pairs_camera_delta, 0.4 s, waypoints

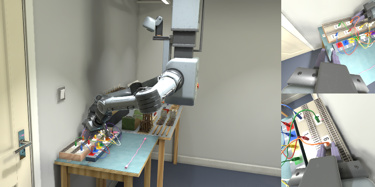R -388 298 1853, -31 87 -38, -88 -11 47, 22. L -290 238 1506, -48 65 58, 70 -12 71, 22. Base. Camera 735, 3 -98 -20

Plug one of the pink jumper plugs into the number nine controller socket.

R: position x=+20 y=-58 z=+17 rotation rx=+0.0 ry=-1.0 rz=+0.4 | L: position x=+0 y=+0 z=+0 rotation rx=+0.0 ry=+0.1 rz=-0.1 | base forward=+0 left=+0 turn_left=+0.0
